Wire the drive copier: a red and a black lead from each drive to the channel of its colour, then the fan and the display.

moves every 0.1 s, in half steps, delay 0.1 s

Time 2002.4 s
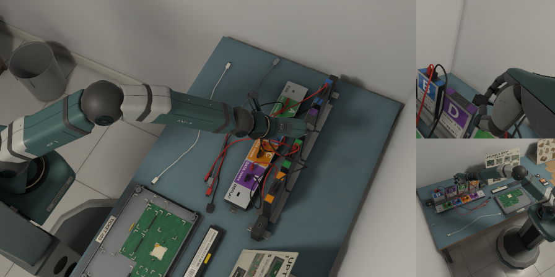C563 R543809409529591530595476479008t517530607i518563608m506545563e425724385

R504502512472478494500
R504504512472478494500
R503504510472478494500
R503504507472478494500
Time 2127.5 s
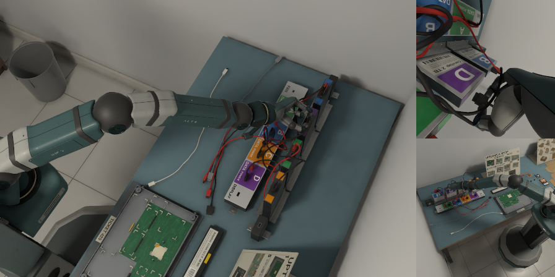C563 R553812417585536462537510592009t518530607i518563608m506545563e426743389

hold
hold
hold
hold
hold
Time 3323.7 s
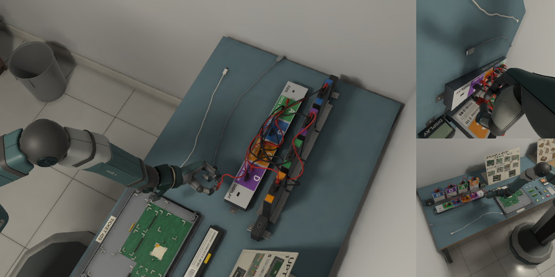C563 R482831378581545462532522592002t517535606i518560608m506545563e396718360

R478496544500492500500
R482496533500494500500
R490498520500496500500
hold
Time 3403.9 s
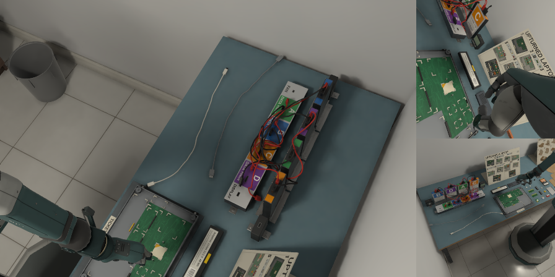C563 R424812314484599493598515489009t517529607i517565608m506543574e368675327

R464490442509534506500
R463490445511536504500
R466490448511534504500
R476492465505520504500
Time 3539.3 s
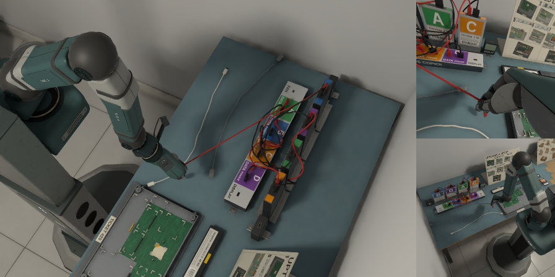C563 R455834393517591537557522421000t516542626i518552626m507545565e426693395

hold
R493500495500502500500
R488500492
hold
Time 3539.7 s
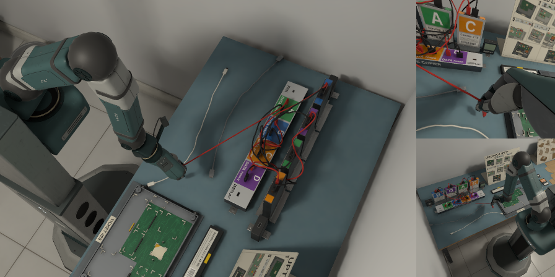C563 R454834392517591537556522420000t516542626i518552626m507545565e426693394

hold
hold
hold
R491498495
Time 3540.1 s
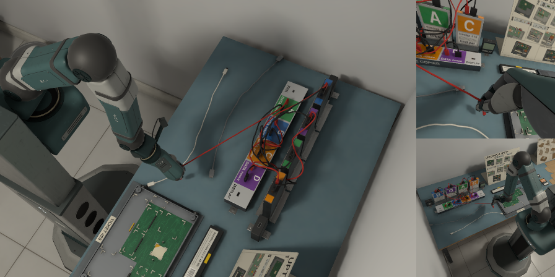C563 R454834392517591537556522420000t516542626i518552626m507545565e426693394

R488498492497500500500
R489500493
R495500497
hold
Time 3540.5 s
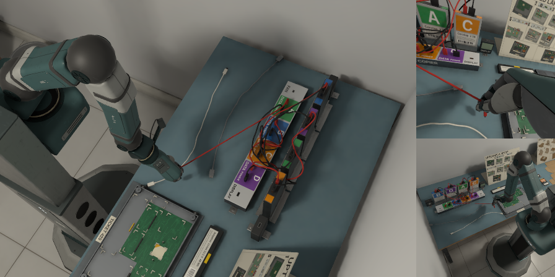C563 R452834391517592536556521420000t516542626i518552626m507545565e426693393

hold
hold
R492500496
R488498494498498501500
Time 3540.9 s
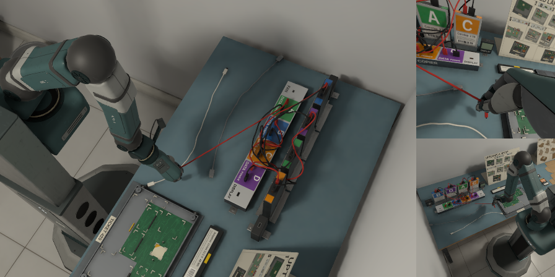C563 R452834391517592536556521420000t516542626i518552626m507545565e426693392

R491498495
Ri500491497
R496500498
hold
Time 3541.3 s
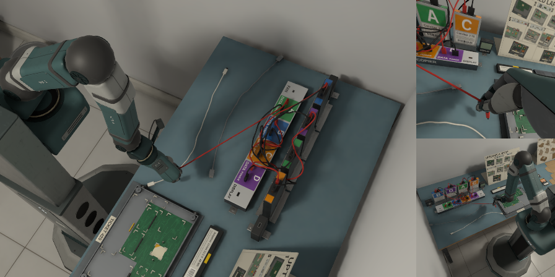C563 R451834390516592535557520420000t515542625i517552626m507545565e425693392

R496500498500500500500
hold
R494498499
R492498496498498501500
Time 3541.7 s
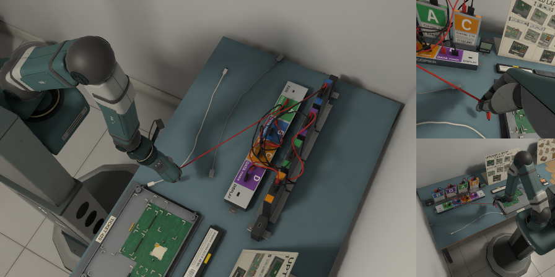C563 R451834390517592535556520420000t515542626i517552626m507545565e425693392

R491500495
hold
hold
hold
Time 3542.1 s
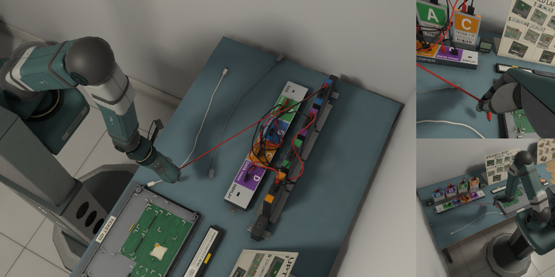C563 R451834390516592535557520420000t515542625i517552626m507545565e425693391

hold
R492498496
R489498493
R491498495500502500500
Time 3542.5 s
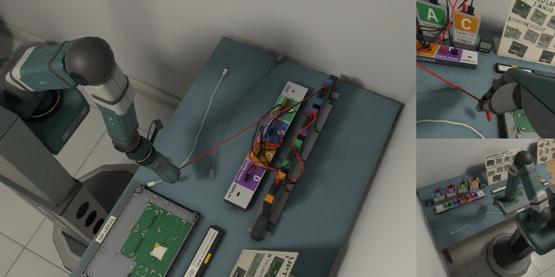C563 R450834389516593534557520420000t515542625i517552626m507545565e425693391

hold
hold
hold
R503536503501498502500
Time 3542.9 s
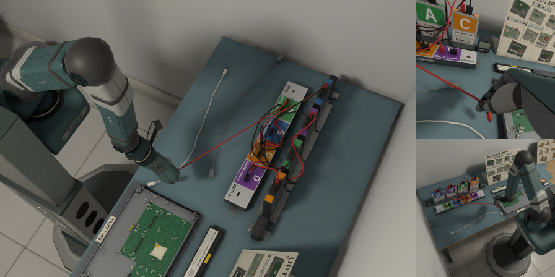C563 R450834389516592534556520420000t515542625i517552626m507545565e425693391

R511572507504498505500
R515578509506498511500
R516564507506498513500
R512548506505498509500
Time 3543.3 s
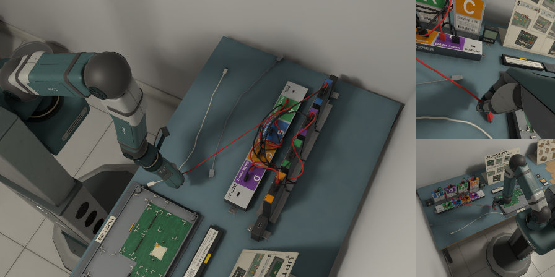C563 R452848391510592538556527421000t515542625i517552626m507545565e433705390

R507536505
R504520502501500502500
hold
R500500500
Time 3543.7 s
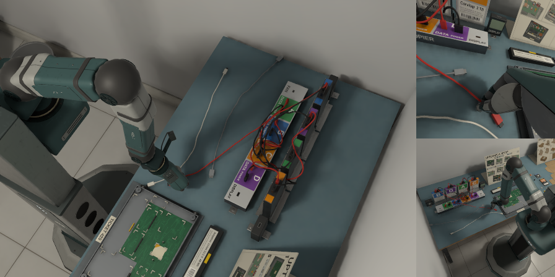C563 R454853392508592539555529422000t515542625i517552626m507545565e436710390

Rt501509497i501492497
hold
Rt501503499i501498499m500499502
Rt501494499i499508500m500499505
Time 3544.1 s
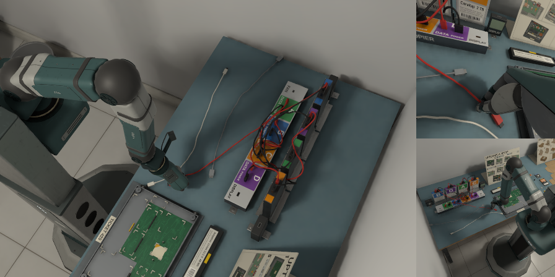C563 R454853392508592539555529422000t514541626i517550625m507545565e436710390

Rt501488499i498519502m500500506
Rt501486499i498517500m500500506
Ri498516499m500500502
Rt500495499i499514499m499500502
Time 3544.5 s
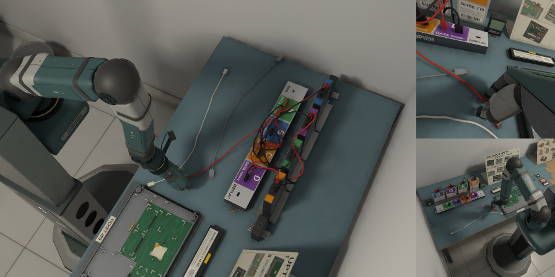C563 R453853392508592539555529422009t515528625i516561624m507544572e436710390

Rt500499500i499513500m499500502
Ri499511501
Ri498510502
hold
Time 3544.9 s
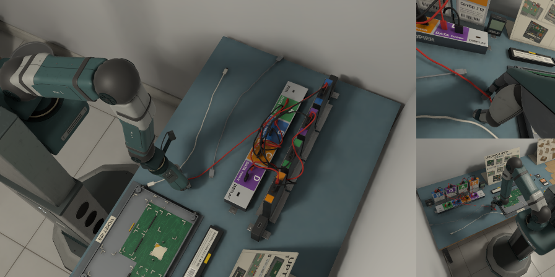C563 R453853392508592539555529422013t515527625i516566623m506544574e435710390

Ri498509503
Ri498509503
hold
hold
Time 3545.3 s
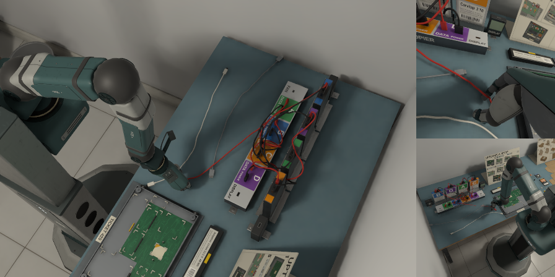C563 R453853392508592539556529422012t515527625i516566624m506544574e435709390

hold
R500490500i498510503
R500474500i497510503
R494458492496492501500i498504501
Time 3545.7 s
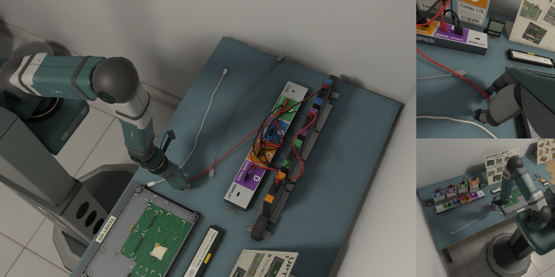C563 R453850391508592539555529422017t515527625i514575627m506544574e434707390

R485450484490484503500i501493499
R474456475487476506500i502491498
R469468471483472508500i502491498
R465474466482470509500i500494498
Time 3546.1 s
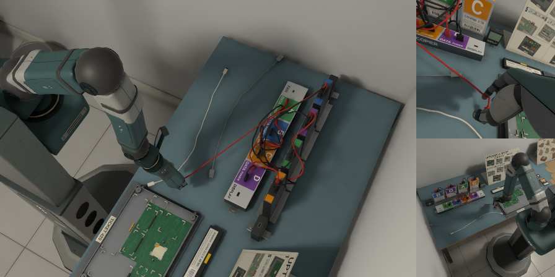C563 R448841387499595531566524429013t515527625i516568626m506544574e427697388

R466478468483472508500
R478486482489482506500i499500500
R492496493
hold
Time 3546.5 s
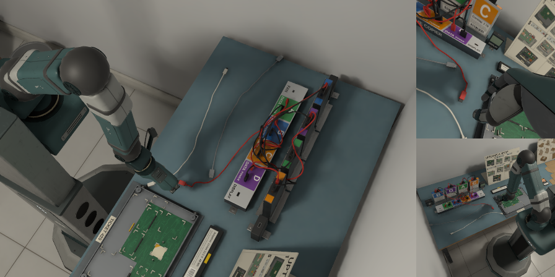C563 R443838382491597522575521437012t515527625i515566625m506544574e423693386

hold
Ri500501500
Rt500496501i500506502
Rt499484502i499519502
Rt499470501i499531500
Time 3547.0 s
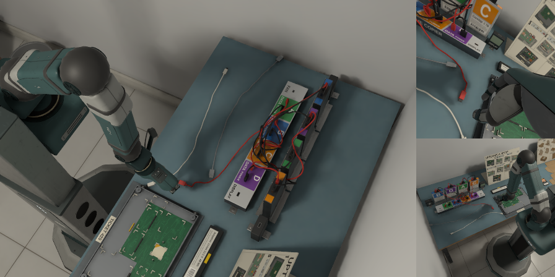C563 R443838382491597522575521437020t515523626i515573627m506544574e423693386

Rt500466498i500532497
Rt501474496i501522496
hold
Rt500494498
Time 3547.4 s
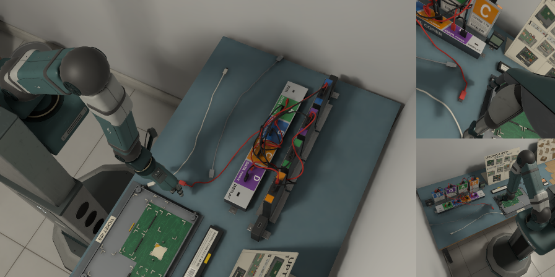C563 R443838382491597522575521437068t515490624i515603625m506544574e423693386

hold
hold
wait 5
B505500494
B514500484
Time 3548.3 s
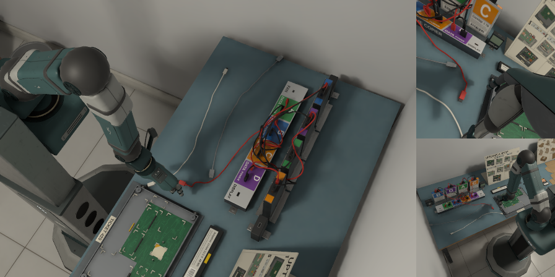C563 R443838382491597522574521437070t515488623i515602625m506544574e424693386

B525499471
R501500502 B535499458
B544498448
B552497439
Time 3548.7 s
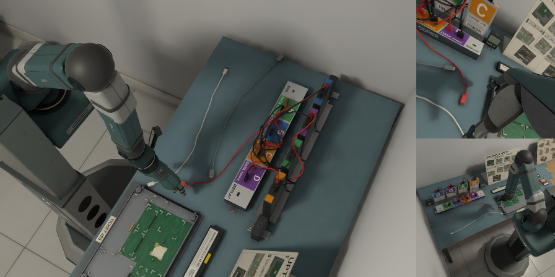C563 R447838383493597523568521430070t515488623i515602625m506544574e428693390

B558496432
B563496428
B566495424
B566495422
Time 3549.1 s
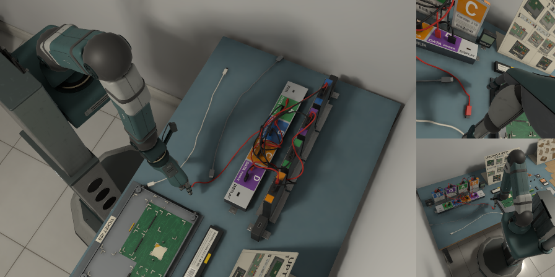C563 R455838386498597524552521417070t515488623i515602625m506544574e439693397

R499500497 B565495424
B563496428
B559496433
R500500500 B552497439
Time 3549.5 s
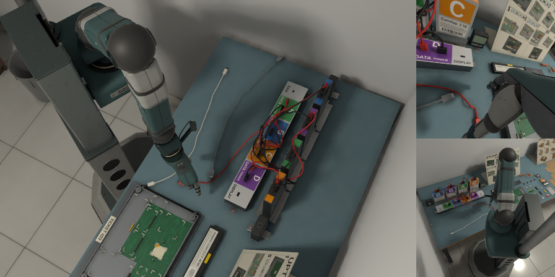C563 R464838386503597524532521408070t515488623i515603625m506544574e450693400

B544497449
R498500499 B535498460
B525499472
R500500500 B514499485
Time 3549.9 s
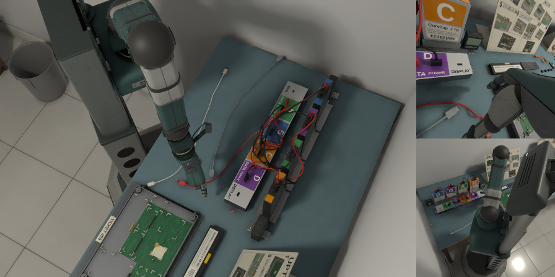C563 R470838386507597523518521404070t515488623i515603625m506544574e458693402

R500500500
hold
hold
hold
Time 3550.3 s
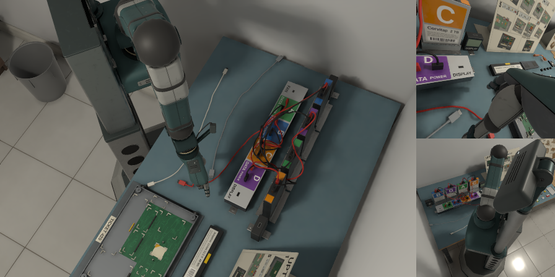C563 R471838386507597523517521404070t515488623i515603625m506544574e459693402

hold
B500500500
hold
R496500501502496502500t500514502i500491501
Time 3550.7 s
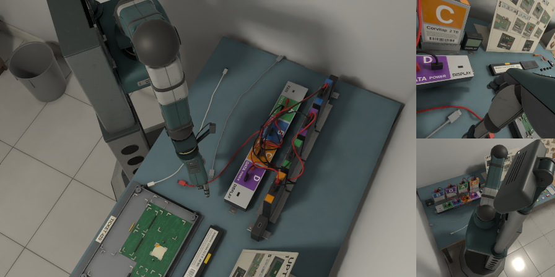C563 R471838386507597523517521404071t515488623i515603625m506544574e458693402

R480500506506486511500t500517500i500487501
R465500509511478518500t500516497
R459498512514474519500t500511492
R460498514516472520500t501512484i500494490
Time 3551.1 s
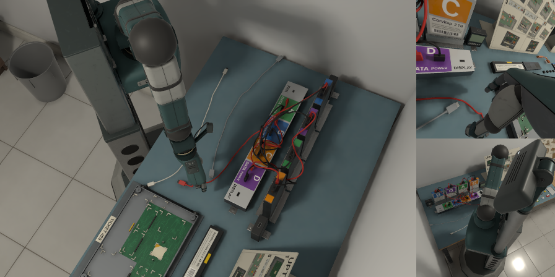C563 R466838387496596528526528408047t515505622i515590626m506544574e455692402

R460494514517472518500t501510486i500490484
R460492514517470516500t501512490i501490483
R458490514518470514500t501511496i501491489
R460488516518470512500i501490496
